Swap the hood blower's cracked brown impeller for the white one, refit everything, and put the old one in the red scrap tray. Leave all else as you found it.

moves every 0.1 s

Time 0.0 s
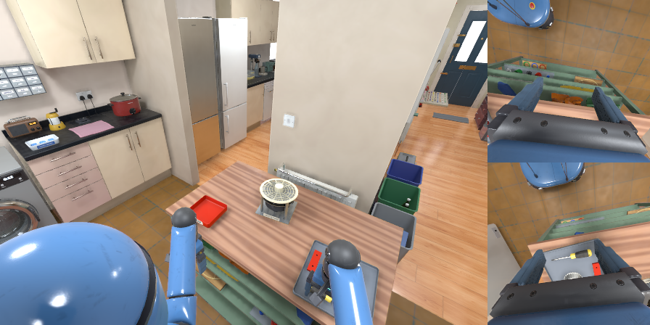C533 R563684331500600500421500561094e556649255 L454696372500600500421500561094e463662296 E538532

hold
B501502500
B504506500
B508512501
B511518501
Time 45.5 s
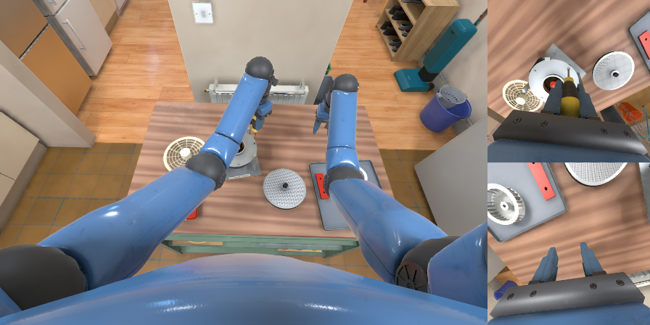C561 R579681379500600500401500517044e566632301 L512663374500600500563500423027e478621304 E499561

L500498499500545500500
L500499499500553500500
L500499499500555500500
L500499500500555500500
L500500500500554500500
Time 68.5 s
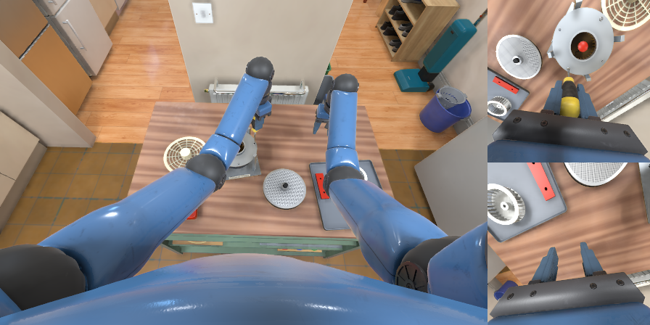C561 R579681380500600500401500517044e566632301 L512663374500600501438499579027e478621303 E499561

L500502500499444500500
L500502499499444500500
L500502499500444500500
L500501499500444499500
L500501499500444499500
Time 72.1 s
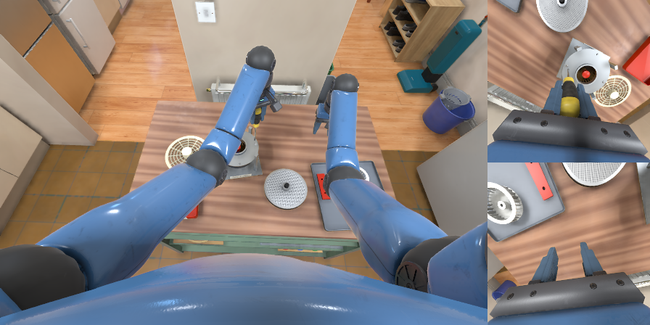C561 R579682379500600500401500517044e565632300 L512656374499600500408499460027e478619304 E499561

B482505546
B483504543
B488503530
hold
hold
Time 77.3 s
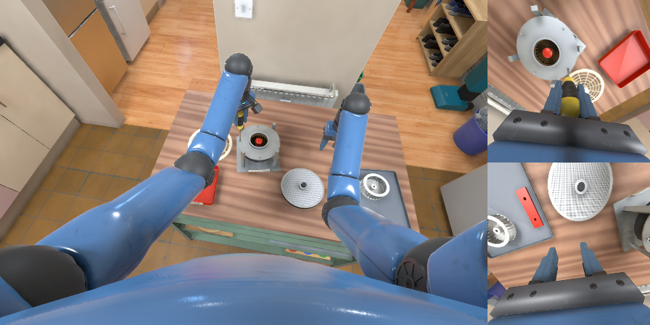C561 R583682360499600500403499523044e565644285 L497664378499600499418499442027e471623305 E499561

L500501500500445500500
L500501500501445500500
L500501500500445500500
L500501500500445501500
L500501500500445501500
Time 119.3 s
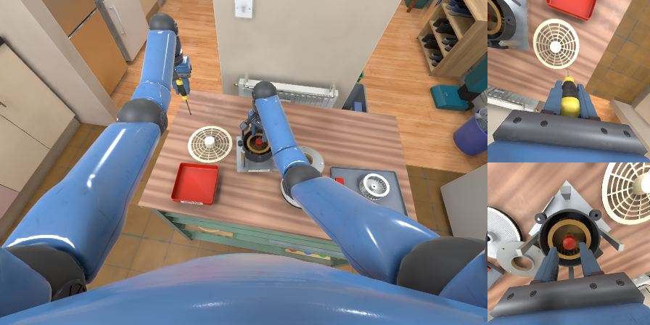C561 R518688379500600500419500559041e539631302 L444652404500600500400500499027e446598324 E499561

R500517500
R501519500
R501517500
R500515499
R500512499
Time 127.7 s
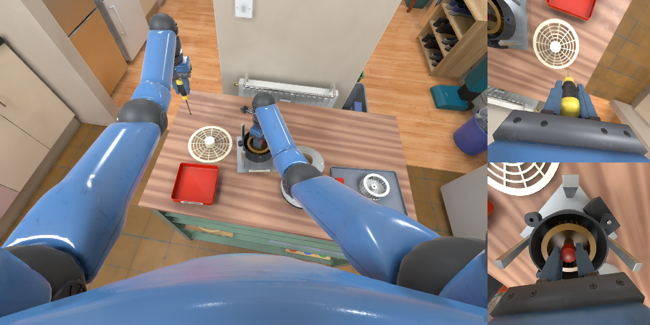C561 R518699378500600500544500590029e539630302 L444652404500600500400500499027e446598324 E499561

R500499500501446500500
R500499500501446500500
R500499500501447500500
R500499500501446501500
R500499500500446501500
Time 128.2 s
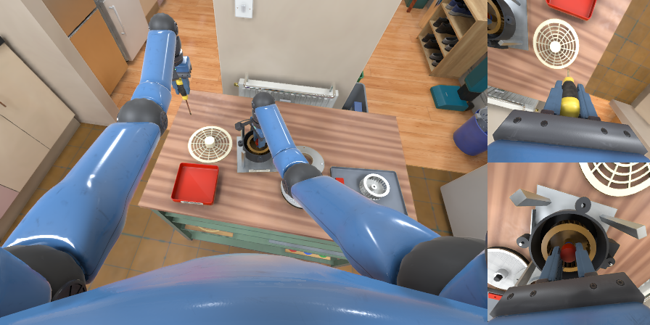C561 R518699378500600500455500589029e539630302 L444652404500600500400500499027e446598324 E499561

R500499499500447501500
R500499499500447501500
R500499499500446501500
R500499499500446501500
R500499499500447501500
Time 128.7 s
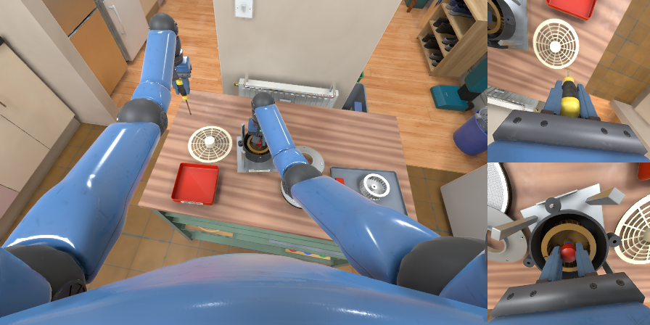C561 R518699378501600500400501497029e539630302 L444652404500600500400500499027e446598324 E499561

R500499499500447501500
R501499499499446501500
R501499499499446501500
R501499499499447501500
R501499499499446500500
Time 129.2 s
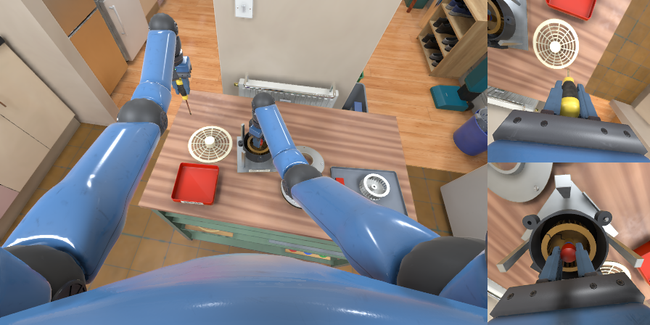C561 R518699379500600501450501413029e539631302 L444652404500600500400500499027e446598324 E499561

R501499499499446500500
R501499499499447500500
R501499499499447500500
R501499500499446500500
R501499500499446500500
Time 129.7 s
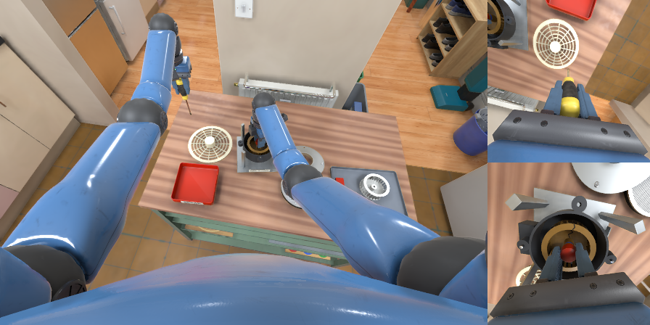C561 R518699379500600501548501412029e539631302 L444652404500600500400500499027e446598324 E499561

R501499500499446499500
R501499500499446499500
R501499500500447499500
R501499500500450499510
R501499500500467499500
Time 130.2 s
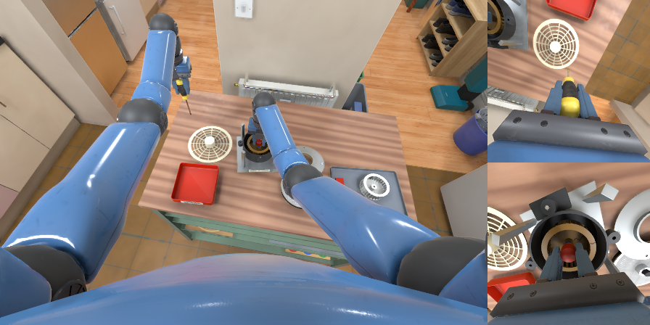C561 R518699378499600500600501494029e539631302 L444652404500600500400500499027e446598324 E499561

R501499500500487499500
R501499500500497499500
hold
hold
hold
hold
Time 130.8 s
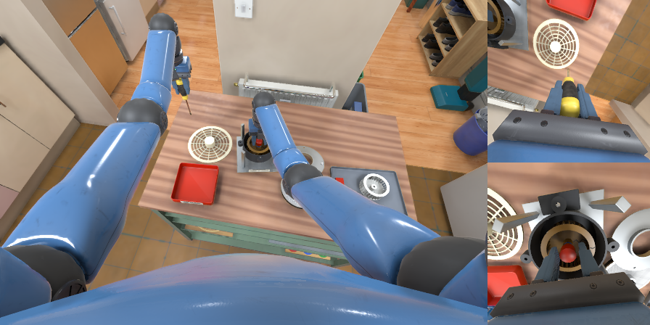C561 R518698379500600500600500505039e539630302 L444652404500600500400500499027e446598324 E499561

hold
R500500499500522500500
R500500500500545500500
R500500500500553500500
R500499500500554500500
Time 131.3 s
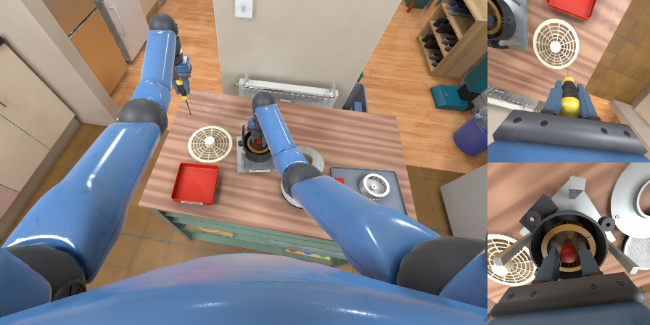C561 R518699379500600500583500444039e539630302 L444652404500600500400500499027e446598324 E499561

R500499499500554500500
R500500499500554500500
R500500499500554500500
R500499500500553500500
R500499500500553500500
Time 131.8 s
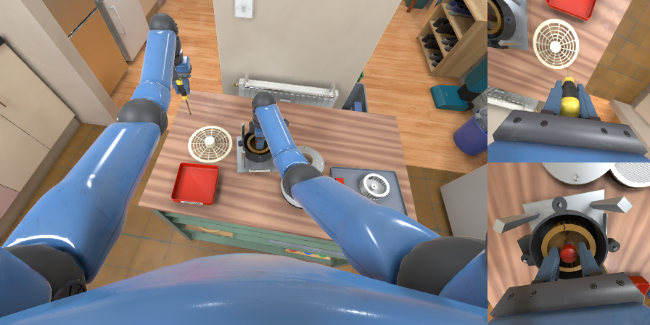C561 R518699379500600500505500400039e539631302 L444652404500600500400500499027e446598324 E499561

R500500500500554500500
R500500499500554500500
R500499499500554500500
R500499500500554500500
R500500500500554500500
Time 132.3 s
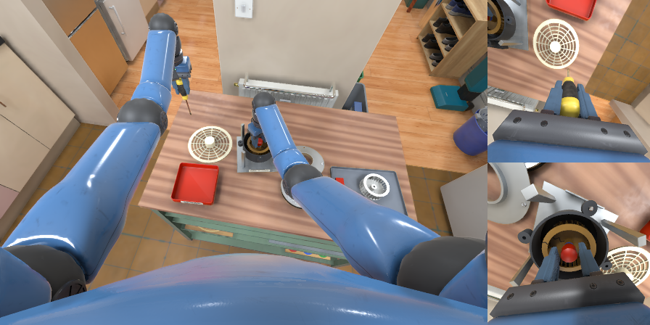C561 R518698379500600500412500453039e539631302 L444652404500600500400500499027e446598324 E499561

R500500500500554500500
R500500499500553500500
R500499500500553500500
R500499500500554500500
R500499500500554500500
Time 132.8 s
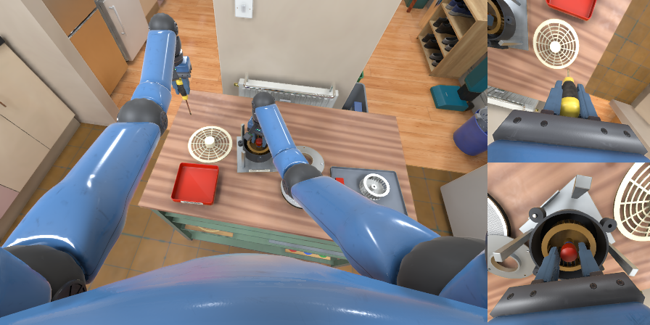C561 R518698379500600500414500551039e539630302 L444652404500600500400500499027e446598324 E499561

R500500499500554500500
R500500499500554500500
R500500499500553500500
R500499500500554500500
R500499500501554500500
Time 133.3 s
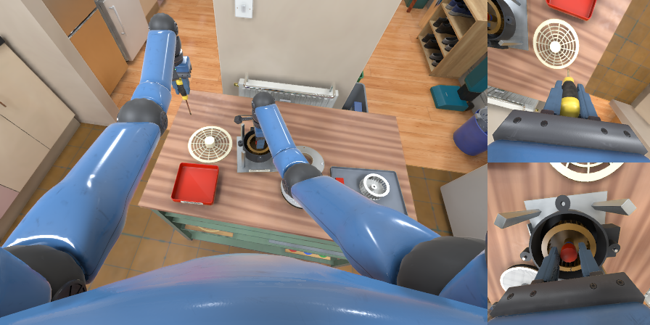C561 R518698379500600500500500600039e539630302 L444652404500600500400500499027e446598324 E499561

R500499500501554500500
R500500499500554500462
R500500500500554500500
R500500500500550500500
R500499500500531500500
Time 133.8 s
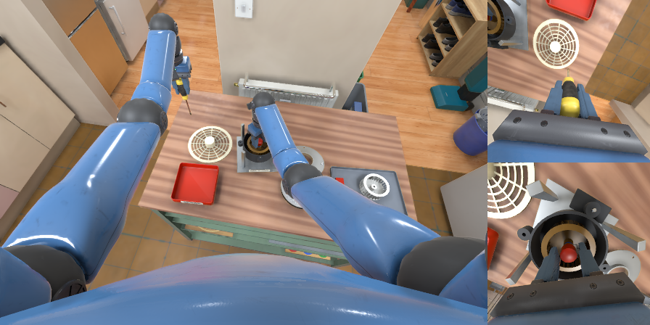C561 R518699379500600500582500558036e539630302 L444652404500600500400500499027e446598324 E499561

hold
hold
hold
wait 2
R500499500500477500500
R500499500500455500500
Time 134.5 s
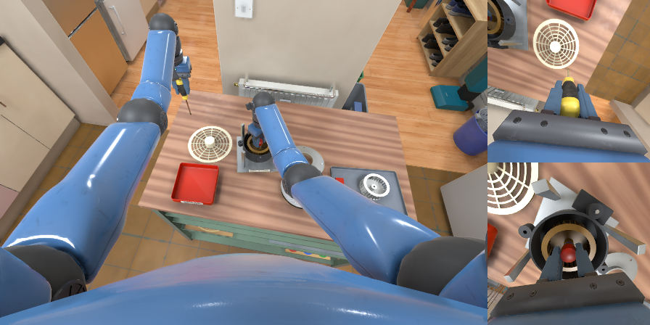C561 R518699379500600500568500573028e539630302 L444652404500600500400500499027e446598324 E499561

R500499500500448500500
R500499500500447500500
R500499500500446501500
R500499500500446501500
R500499500500447501500
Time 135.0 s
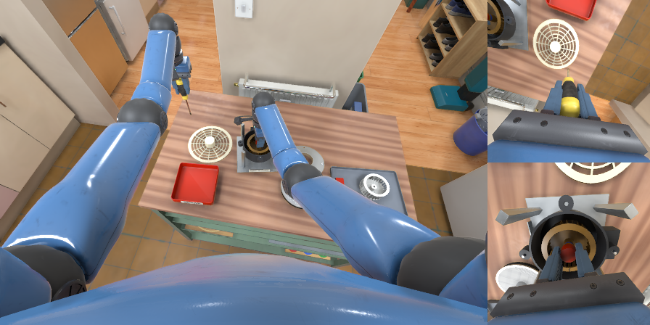C561 R518699379500600500473500596028e539630302 L444652404500600500400500499027e446598324 E499561

R500499500500447501500
R500499499500446501500
R500499499500446501500
R500499499500447500500
R500499499500447500500
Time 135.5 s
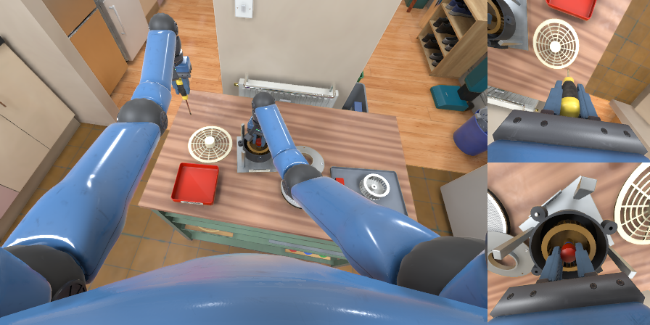C561 R518698378500600500404500528028e539631301 L444652404500600500400500499027e446598324 E499561

R500499499500446500500
R500499499500446500500
R500499499499447500500
R501499499499447500500
R501499499500446500500
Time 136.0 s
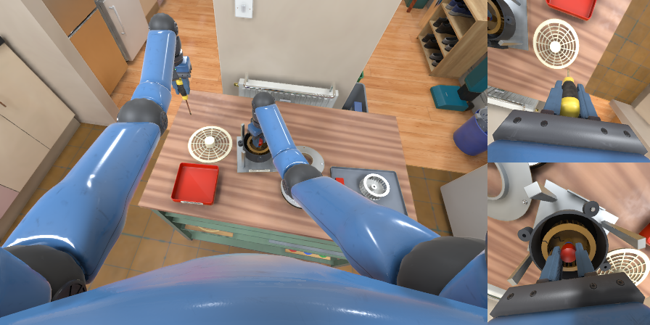C561 R518698379500600500426500432028e539631302 L444652404500600500400500499027e446598324 E499561

R501499499500446500500
R500499499500446500500
R500499499500447500500
R500499499500447500500
R501499499500446500500
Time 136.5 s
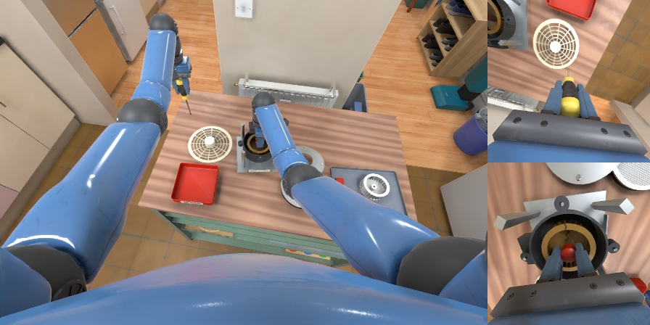C561 R518698378500600500519500402028e539631302 L444652404500600500400500499027e446598324 E499561

R501499499500446500500
R501499500500447500500
R501499500500447500500
R501499500500446500500
R501499500500446500500
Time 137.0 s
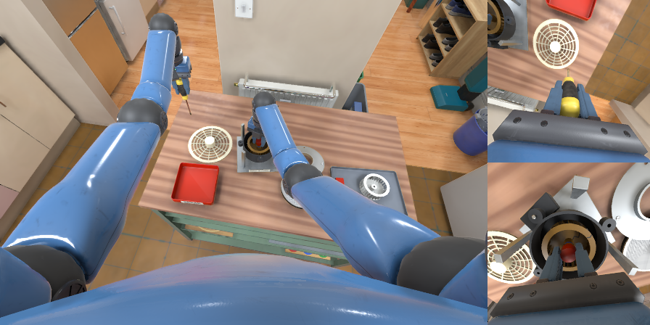C561 R518698379500600500594500466028e539630302 L444652404500600500400500499027e446598324 E499561

R501499500500450500510
R500499500500468500500
R500499500500487500500
R501499500500496500500
R501500499
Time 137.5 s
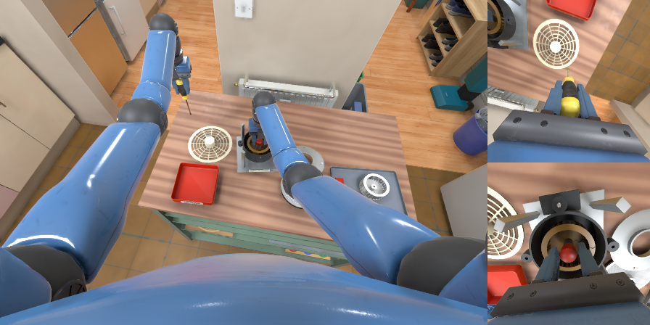C561 R518698379500600500600500506038e539630302 L444652404500600500400500499027e446598324 E499561

hold
hold
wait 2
R500500500500523500500
R500500500500546500500
R500499500500553500500
